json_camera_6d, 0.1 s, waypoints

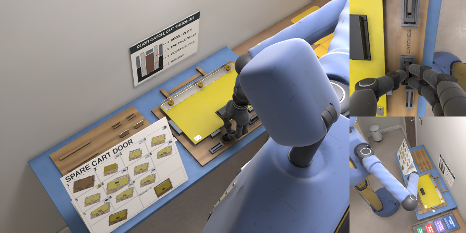R 236 61 1627, -6 59 81, 60 67 -44, 3, tips 0 -14 176, 15 11 178, -15 11 178. Base. Camera 1402, 1 -58 -81
{"arm": {"position": [0.236, 0.061, 1.627], "rotation": [0.796, -0.457, 0.397, 0.602, 0.667, -0.439], "gripper": 0.003, "thumb": [0.000, -0.014, 0.176], "index": [0.015, 0.011, 0.178], "middle": [-0.015, 0.011, 0.178]}, "base": [0.000, 0.000, 0.000]}

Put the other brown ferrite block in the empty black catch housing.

{"arm": {"position": [0.234, 0.063, 1.629], "rotation": [0.797, -0.488, 0.355, 0.603, 0.667, -0.438], "gripper": 0.000, "thumb": [0.000, -0.006, 0.173], "index": [0.015, 0.007, 0.176], "middle": [-0.015, 0.006, 0.176]}, "base": [0.000, 0.000, 0.000]}
